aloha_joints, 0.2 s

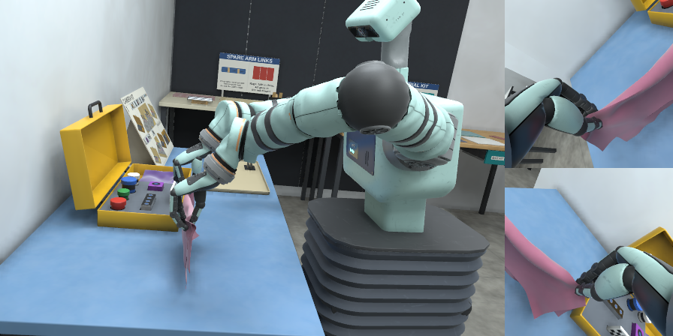R joints 80 29 -61 101 79 -115 116, 521 15 148, -1 0 -100, 100 4 -1, 0, tips 14 33 105, 20 41 105, 3 38 105. L joints 106 72 -105 120 73 -66 107, 516 203 144, 0 0 -100, -100 -3 0, 0, tips 13 -31 105, 19 -42 105, 3 -41 105. Torso joints 225. Base. Camera 521 972 488, -15 -95 -28, -99 13 11
[1.843, 1.249, -1.828, 2.103, 1.273, -1.159, 1.863, 0.00, 0.013, -0.031, 0.105, 0.019, -0.042, 0.105, 0.003, -0.041, 0.105, 1.388, 0.498, -1.056, 1.761, 1.373, -2.007, 2.016, 0.00, 0.014, 0.033, 0.105, 0.020, 0.041, 0.105, 0.003, 0.038, 0.105, 0.225, 0.000, 0.000, 0.000]

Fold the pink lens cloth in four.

[1.840, 1.244, -1.825, 2.081, 1.279, -1.148, 1.844, 0.00, 0.014, -0.046, 0.100, 0.017, -0.033, 0.101, 0.004, -0.037, 0.103, 1.393, 0.491, -1.055, 1.739, 1.371, -2.003, 2.010, 0.00, 0.014, 0.051, 0.098, 0.017, 0.032, 0.101, 0.004, 0.033, 0.102, 0.225, 0.000, 0.000, 0.000]
